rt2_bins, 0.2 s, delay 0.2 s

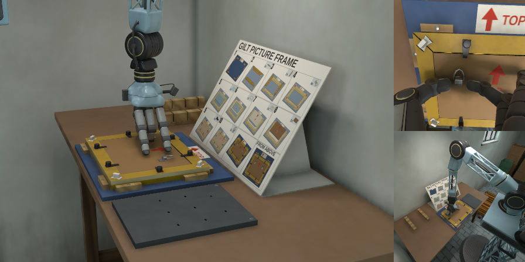R 543 70 33, -2 2 -100, -10 -99 -1, 30, tips 0 -29 158, 30 124 158, 0 24 160, -30 118 163. Base. Camera 26 -1308 538, 42 85 -31, 90 -45 0

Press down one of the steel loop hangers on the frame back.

0 128 129 137 127 128 128 202 128 128 128 128 129 127 128 128 128 128 129 127 128 128 128
